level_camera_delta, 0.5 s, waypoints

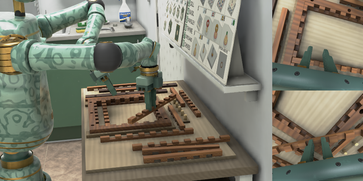R 26 518 1567, 0 100 1, 54 -1 84, 20. L -121 514 1773, 44 90 4, 12 -1 -99, 29. Base. Camera 606, -2 28 96, 100 5 0

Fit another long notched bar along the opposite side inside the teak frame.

R489502589502438500481 L500500500500500500500 B500500500
